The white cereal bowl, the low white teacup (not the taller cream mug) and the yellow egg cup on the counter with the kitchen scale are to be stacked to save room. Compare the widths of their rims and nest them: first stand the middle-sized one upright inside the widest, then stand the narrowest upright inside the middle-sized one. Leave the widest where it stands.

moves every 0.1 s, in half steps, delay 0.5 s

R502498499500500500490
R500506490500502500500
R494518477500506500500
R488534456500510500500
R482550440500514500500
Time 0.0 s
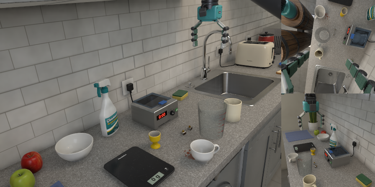C521 R562545488500600500431500572116

R477562426500518500500
R473568422500520500500
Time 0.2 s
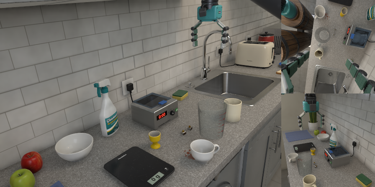C521 R562546488500600500431500572116

R473570419498520501500
R473570419498520501500
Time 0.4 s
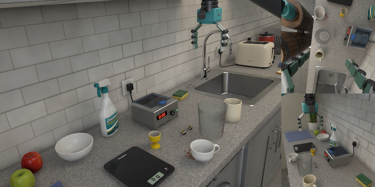C521 R560550483500600500434500575106

R473570419498520501500
R473570419500520500500
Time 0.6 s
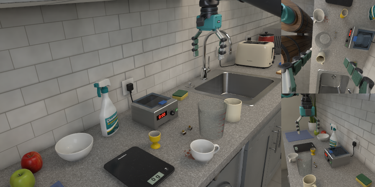C521 R558555478500600500437500578106

R473570419500520500500
R473570419498520501500
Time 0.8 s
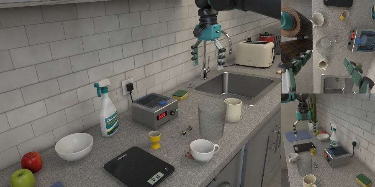C521 R555563469501600500444500583106

R475574420498520501500
R476576425498520501500
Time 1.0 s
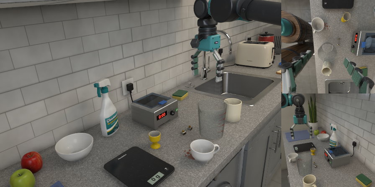C521 R552571460500600500450500587106

R478580431498520501500
R481582441498520501500
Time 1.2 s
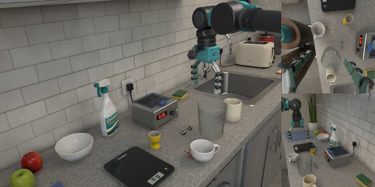C521 R549579451501600501457500590106

R487576454498516501500
R491568469498512501500
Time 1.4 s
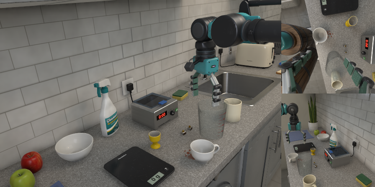C521 R546587443501600501464500593106

R496554483498508501500
R501540494
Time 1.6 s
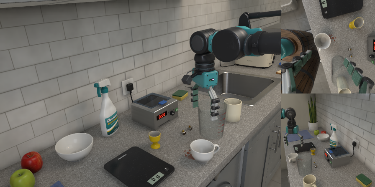C521 R544596435501600501471500596106

R502524499
R500510500
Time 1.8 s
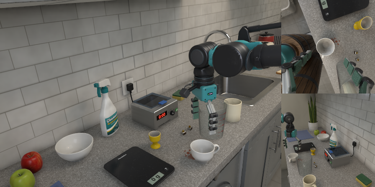C521 R542605429501600501478500598106

hold
hold
